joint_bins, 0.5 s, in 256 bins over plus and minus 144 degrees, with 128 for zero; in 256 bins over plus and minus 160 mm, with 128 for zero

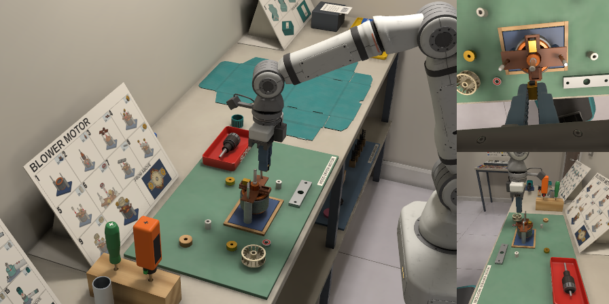R joints -5 11 104 2 64 18, 526 46 170, 1 4 -100, -25 -97 -4, 11. Torso joints 344. Camera 421 1345 1067, 12 -82 -55, -99 -14 0

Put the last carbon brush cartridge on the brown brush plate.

133 129 135 142 119 114 0 128
